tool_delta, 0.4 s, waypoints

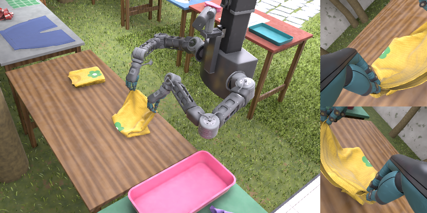R -96 1165 1589, 1 100 2, -43 3 -90, 0, tips 15 37 125, 21 51 126, 4 51 126, -12 47 121. L 36 1163 1396, 6 100 1, 96 -6 29, 0, tips 16 -40 125, 21 -51 126, 9 -53 126, -12 -47 122. Base. Camera 1335, 4 63 77, 100 -6 0

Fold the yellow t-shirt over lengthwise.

R500500500t506546474i497472485m502484491r500501501 L500500500t506455472i497528485m496514492r500499500 B500500500
